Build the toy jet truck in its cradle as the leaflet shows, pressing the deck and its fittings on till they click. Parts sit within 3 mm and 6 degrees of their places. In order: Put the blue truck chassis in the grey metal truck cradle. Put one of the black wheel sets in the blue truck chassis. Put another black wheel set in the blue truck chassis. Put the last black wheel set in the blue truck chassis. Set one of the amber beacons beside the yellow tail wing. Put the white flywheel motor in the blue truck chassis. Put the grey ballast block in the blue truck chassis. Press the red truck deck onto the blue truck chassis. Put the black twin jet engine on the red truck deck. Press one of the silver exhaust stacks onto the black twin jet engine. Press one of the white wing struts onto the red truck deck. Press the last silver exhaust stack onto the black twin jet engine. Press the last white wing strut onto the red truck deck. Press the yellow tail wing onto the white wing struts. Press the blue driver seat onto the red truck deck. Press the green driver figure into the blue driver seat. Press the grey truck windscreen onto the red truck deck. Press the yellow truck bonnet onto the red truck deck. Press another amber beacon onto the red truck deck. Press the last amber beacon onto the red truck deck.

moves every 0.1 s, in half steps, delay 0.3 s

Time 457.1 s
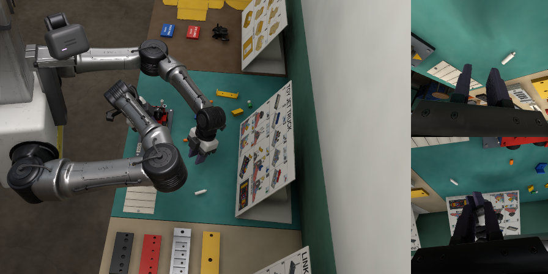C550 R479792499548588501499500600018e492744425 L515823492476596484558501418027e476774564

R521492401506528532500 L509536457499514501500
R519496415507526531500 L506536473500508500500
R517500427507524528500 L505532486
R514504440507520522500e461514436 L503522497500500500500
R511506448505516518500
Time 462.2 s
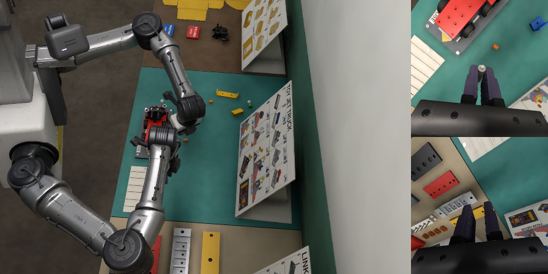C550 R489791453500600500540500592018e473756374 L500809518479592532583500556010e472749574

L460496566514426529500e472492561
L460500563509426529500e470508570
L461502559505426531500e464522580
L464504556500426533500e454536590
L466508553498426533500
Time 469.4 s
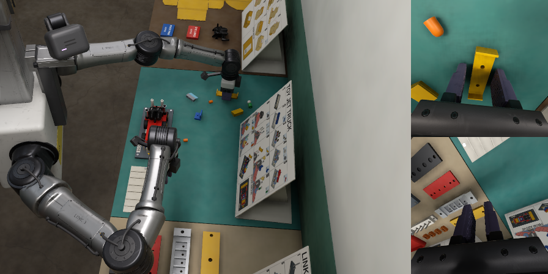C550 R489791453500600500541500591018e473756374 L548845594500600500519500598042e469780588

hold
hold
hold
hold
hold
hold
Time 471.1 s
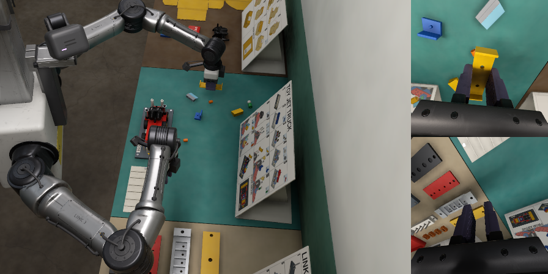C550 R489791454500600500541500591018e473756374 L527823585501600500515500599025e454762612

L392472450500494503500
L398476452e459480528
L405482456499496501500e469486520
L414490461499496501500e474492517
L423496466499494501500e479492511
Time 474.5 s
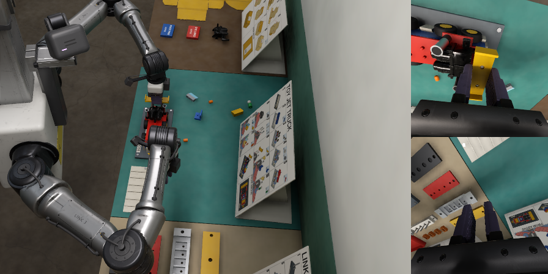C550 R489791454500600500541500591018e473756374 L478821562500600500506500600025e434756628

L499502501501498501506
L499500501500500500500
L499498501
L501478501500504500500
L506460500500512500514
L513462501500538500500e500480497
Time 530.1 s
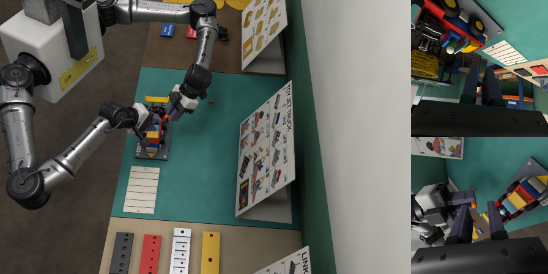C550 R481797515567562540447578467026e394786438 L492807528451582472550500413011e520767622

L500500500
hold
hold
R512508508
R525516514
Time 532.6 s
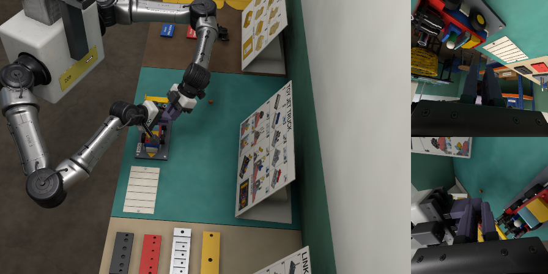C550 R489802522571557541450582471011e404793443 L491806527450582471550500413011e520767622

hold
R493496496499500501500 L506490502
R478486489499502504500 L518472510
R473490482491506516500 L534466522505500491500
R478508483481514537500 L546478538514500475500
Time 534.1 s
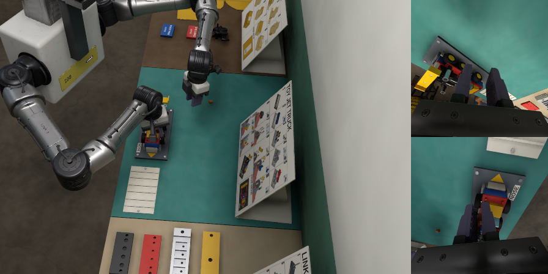C550 R481817517511599503403512477011e424780452 L513808549495600496550499413026e519753632

R500526500499500501500
R500512500
hold
R500500500
hold
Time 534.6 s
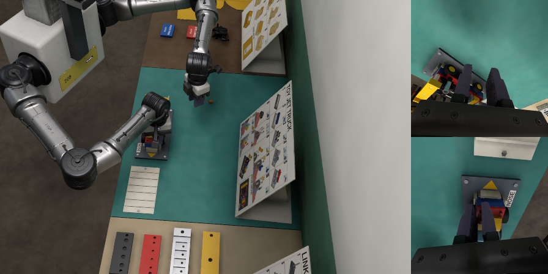C550 R480826517500600500402500481011e427784455 L515811551500600499550499413026e519753632

hold
R500502500
R500504500
R500508500
R500510500
R500512500
R499512501
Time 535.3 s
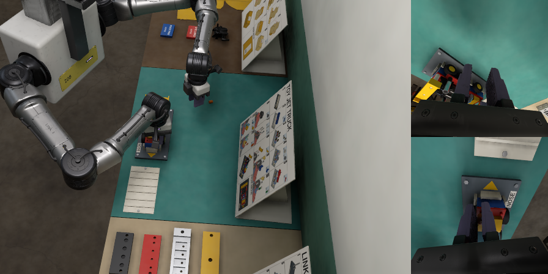C550 R480827517500600500402500481011e427784455 L515811551500600499550499413026e519753632

R499516501
R499518501
hold
hold
R499506501
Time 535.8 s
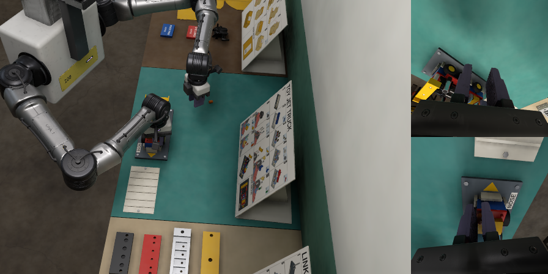C550 R480828517500600500402500481011e427785455 L515811551500600499550499413026e519753632

R499496501
R499494504
hold
R500500503
R501506501
R501510501
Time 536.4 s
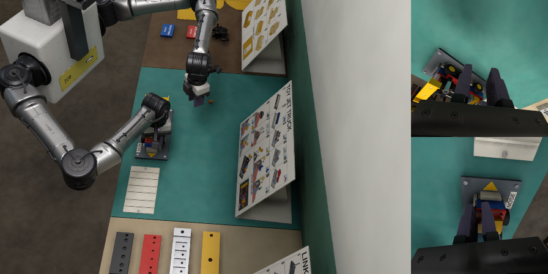C550 R480827517500600500402500481011e427785455 L515811551500600499550499413026e519753632

R499512501
hold
R499512501
R499512501500500500500
hold
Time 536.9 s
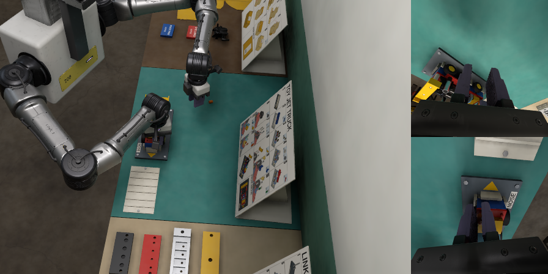C550 R480828517500600500402500480011e427785455 L515811551500600499550499413026e519753632

hold
R499504501
R499496501
R499494499
R500496497 L500500500
R501502496
R500508497
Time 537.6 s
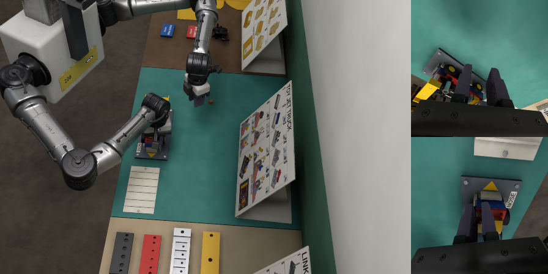C550 R480827517500600500402500481011e427785455 L515811551500600499550499413026e519753632

R499512499
R500512500
hold
hold
hold
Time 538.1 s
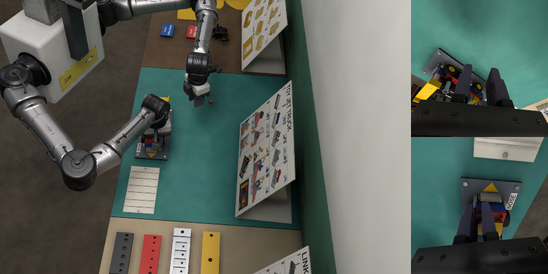C550 R480829516500600500402500480011e427786455 L515811551500600499550499413026e519753632

R500506500
R500510500
R500514500
R500516500
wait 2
R500508500497500500510 L508508521500500500503
R500502500497500500507 L517518542
R500500500 L525530565501498501500e496510561
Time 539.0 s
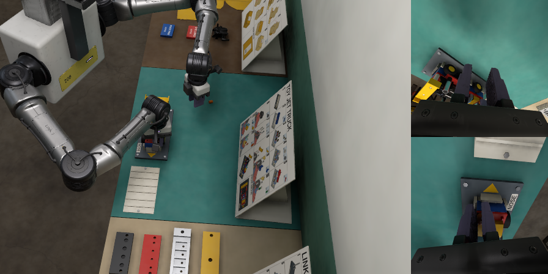C550 R480829516500600501402500480011e426786455 L515811551500600499550499413026e519753632

R500496500 L530538575
R500476500501500499500e501482499 L533548580500498500500
R503454500504496496509e497472492 L531556579
R508440500516482488500e482476481 L526558566
R515438498530468478500 L522558554
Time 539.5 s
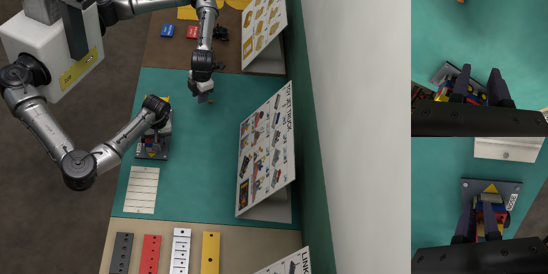C550 R480829516500600500402500480018e427786455 L519816562500600500551500414029e518756643

R521436497545456470500 L515554537501498499500
R527438497552448469500 L509552526
R528444498554448470500 L505544515
R530450500554450473500 L506534508
R524460503551454479500 L503520503
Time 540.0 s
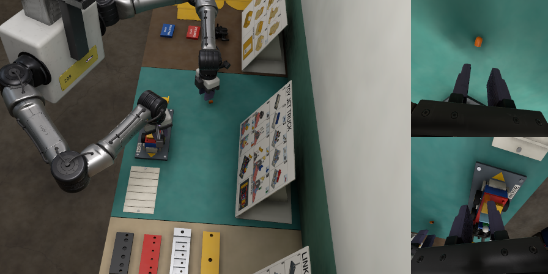C550 R483815516511597521409519463027e421783450 L525831578500600500551500414029e516763657

R519468503546458485500
R513476504542464489500
R510482504536468492500
R509490508528476496500
R506496511520482496500
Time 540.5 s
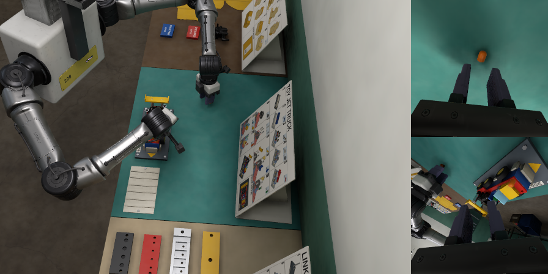C550 R489803516511574566437557447027e415792449 L526838580500600500552500415029e516767657

R503500508510490498500
hold
hold
hold
L500510500500506500500
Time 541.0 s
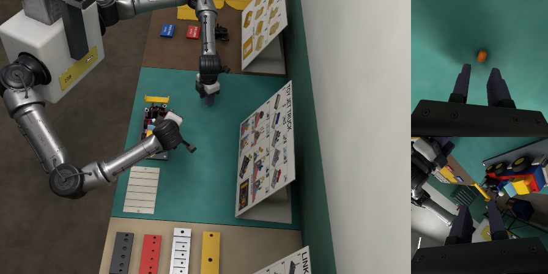C550 R491800518500558582450571450027e418798453 L526838580501600500552500415029e516767657

L499520501499512501500
L499526501499514501500
L499526501500510500500
L499522501
L500518500
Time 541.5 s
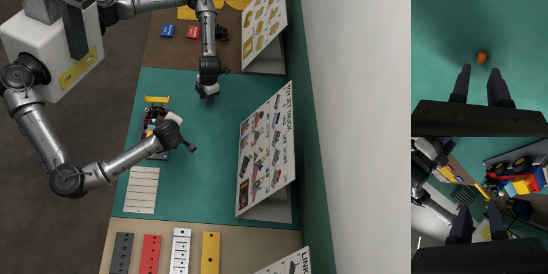C550 R491800518500557582451571450027e419798453 L526839580500600500550500413029e516768657

L500512500
hold
hold
L501498501500500500471
hold
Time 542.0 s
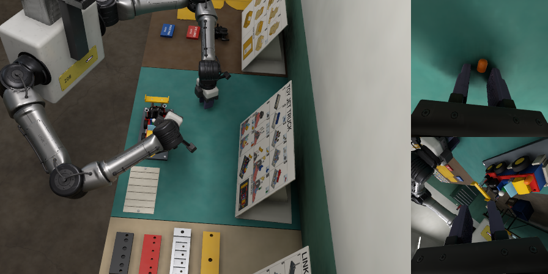C550 R491800518500557582451571450027e419798453 L526845581500600500544500410029e516770657

hold
hold
hold
hold
hold
hold
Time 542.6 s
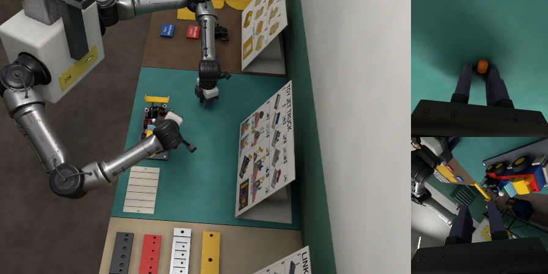C550 R491800518500557582451571450027e419798453 L526845581500600500544500410021e516770657

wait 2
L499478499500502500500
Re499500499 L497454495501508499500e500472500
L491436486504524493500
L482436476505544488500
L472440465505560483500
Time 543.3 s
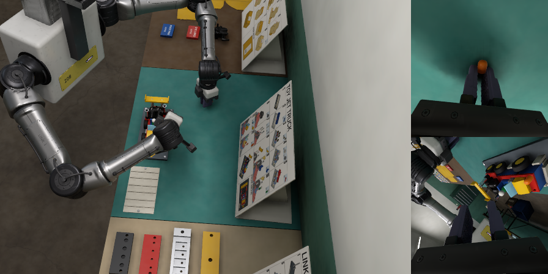C550 R491800518500557582451571450027e419798453 L526844581500600500544500410011e516770657

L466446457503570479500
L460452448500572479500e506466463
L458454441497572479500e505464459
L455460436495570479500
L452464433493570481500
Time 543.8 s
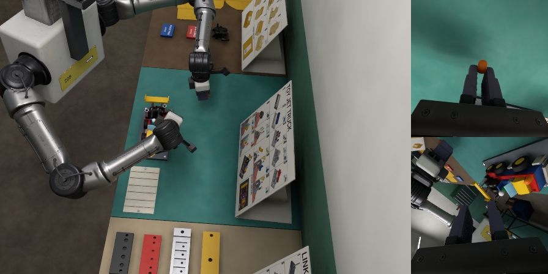C550 R491800518500557582451571450027e419798453 L521828574512599501505500400011e517761653

L448466432489570482500
L448468429488570484500
L448472429485570484500
L449474428484570485500
L451476432482566490500e503492476
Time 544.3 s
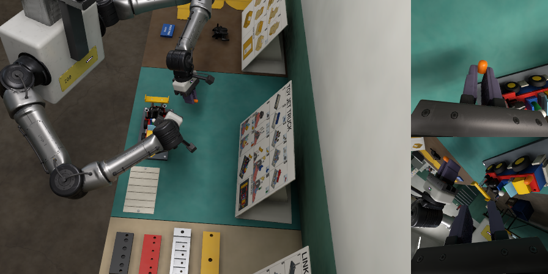C550 R491800518499558582451571450027e419798453 L509818558526595483445500417011e518754642

L455478439483562493500e502494480
L462480447483558495500e502502489
L468484455484552497500e502506494
L474484460486544498500e499500489
L477486463489534498500e501500484
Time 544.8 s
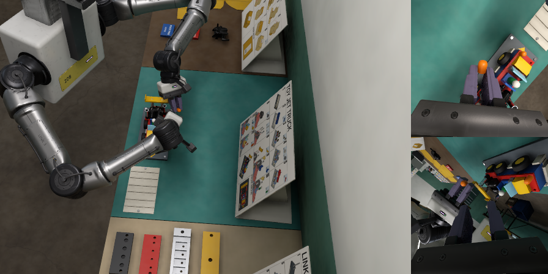C550 R491800518499557582451571450027e419798453 L497812541520589459409501458011e519752634

L481484467492522500500
L487484472496512502500
L495490485
hold
hold
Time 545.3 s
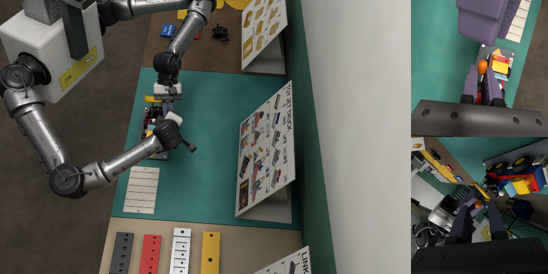C550 R491800518500558582451571450027e419798453 L489807530502582443400501497011e519752630

L500500500
R500500503
R499508513
R500516524
R502518528
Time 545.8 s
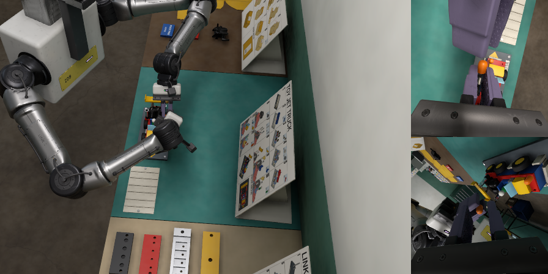C550 R491800518500557582451571450027e419798453 L489806528500582443400500499011e519752628

R501514523
hold
R499502501
hold
R500500500499500501473
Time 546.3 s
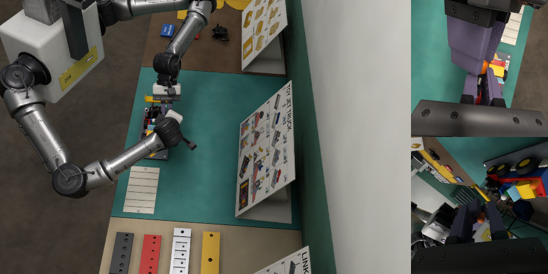C550 R492803523499557582451571450027e420800455 L489806528500582443400500499011e519752628

hold
hold
hold
hold
hold
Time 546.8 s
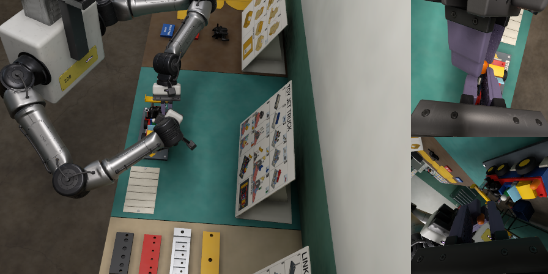C550 R491803523499558582450570449027e420800455 L489806528501582443400500499011e519752628

hold
hold
hold
hold
L500500500500500500516
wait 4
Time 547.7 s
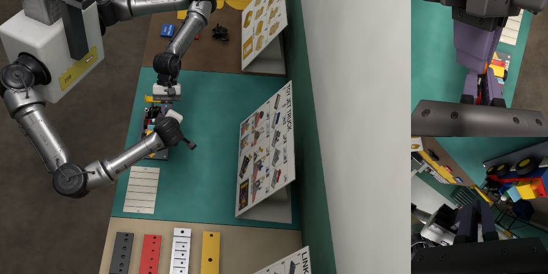C550 R491803523499558581450570449010e420800455 L489806528500582443400500499011e519752628

hold
R500494492499502499500 L500490508
R497486476496506499500 L500472521
R494486471485518502500 L510464533507490501500
R486500477469536507500 L526476540520470502500
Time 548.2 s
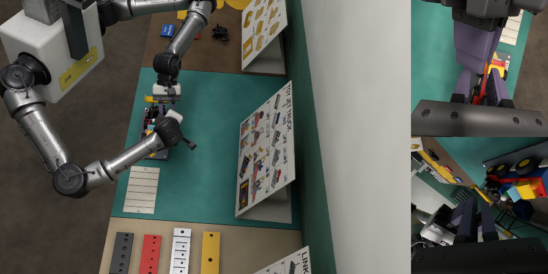C550 R491803523499558581450570449010e420800455 L489806528500582443400500499027e519752628

R477514487455552514500 L546494544533452505500
R465528491449562519500 L559508548540442509500
R457534494449564521500 L567518549540442512500e494476495
R453540496452564527500 L565522547538444515500e495484493
R453542498456560531500 L559524542534450516500
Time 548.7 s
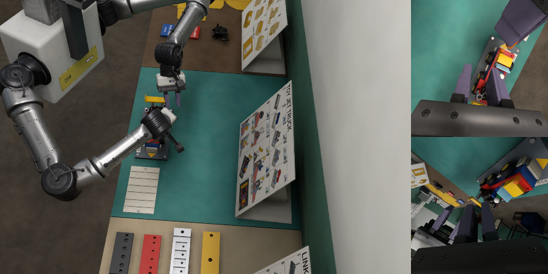C550 R488803518516576563432554451010e415793448 L495801537510590458403499476027e517745633

R457542500461556532500 L549522535528456517500
R462540501465552530500 L540522527522460517500
R467538500472546529500 L531520522518464516500
R472536502479538524500 L522522517513472512500
R477538501484530521500e521500513 L516522512509482508500
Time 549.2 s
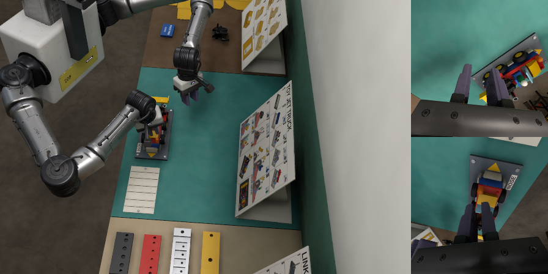C550 R477814517516597517404519481010e416782447 L510806548508599490423500436027e517743632

R485540502491518513500 L510518506506490505500
R492538500496508507500 L506510502
R497528500
R499514501
hold
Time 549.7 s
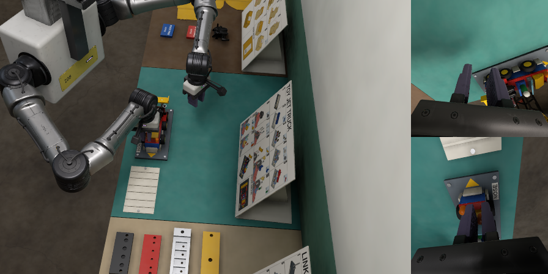C550 R471824517501600500400501506010e423782451 L515811551500600500436500423027e517746631

R500500500
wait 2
R500502497
R500506497501502501500
R500510497
R500510500
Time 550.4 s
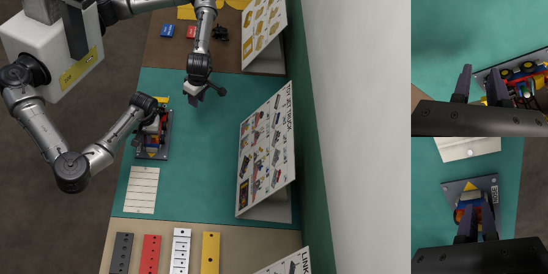C550 R470826517500600500400500506010e422784451 L515811551500600500436500423027e518746631

R500510500
R500512500
R500512500
R500510500
hold
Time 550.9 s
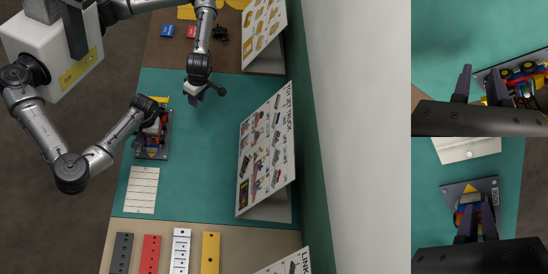C550 R470828517500600501400500507010e422785451 L515811551500600500436500423027e518746631

hold
R499514501499500499500
R499516501
R499516501
hold
hold
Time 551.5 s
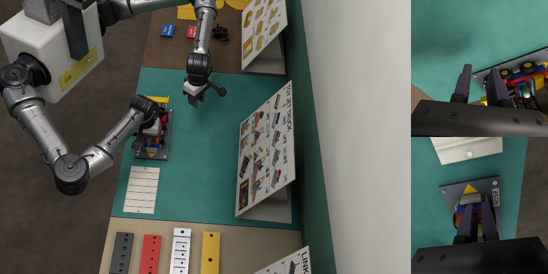C550 R470829517500600501400500507011e422786451 L515811551500600500436500423027e518746631

R499508501499500501510
R499502501499500501507
R499500501
R499496501
R500472500
R500446500500500500540
R492418506500500500540
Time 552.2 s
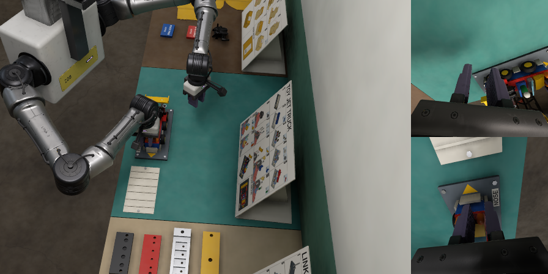C550 R470829517500600501400500507019e422786451 L515811551500600500436500423027e517747631

R481404515500500500540
R473404521500500500540
R469414526500500500540e510440504 Le500500500
R468430527500500500532e506428502
R466444526e501430501
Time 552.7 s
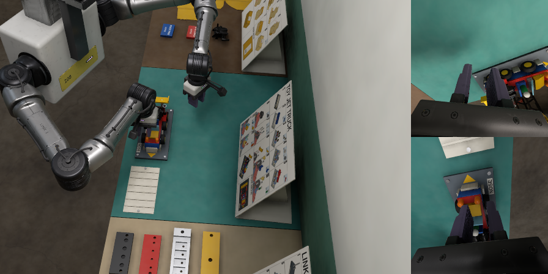C550 R468814519500600501400500507029e423778451 L515811551500600500436500423027e517746631

R470466522 L500500500
R476484518
R487494512
hold
R500500500
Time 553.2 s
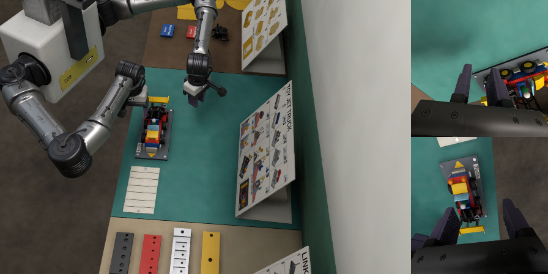C550 R460798525501600500400500507070e425763452 L515811551500600500436500423027e518747631

hold
hold
hold
hold
hold
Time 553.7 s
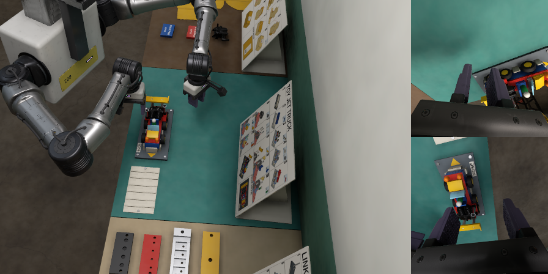C550 R459797526500600500400500507070e425762452 L515811551500600500436500423027e517746631

hold
hold
hold
hold
hold
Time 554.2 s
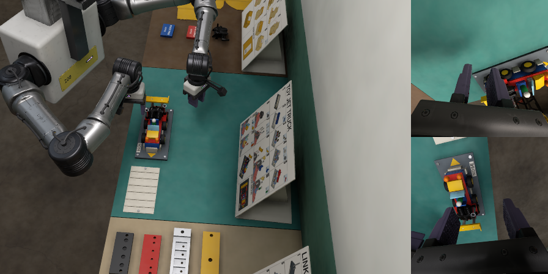C550 R459797526500600500400500507070e425762452 L515811551500600500436500423027e517746631

done
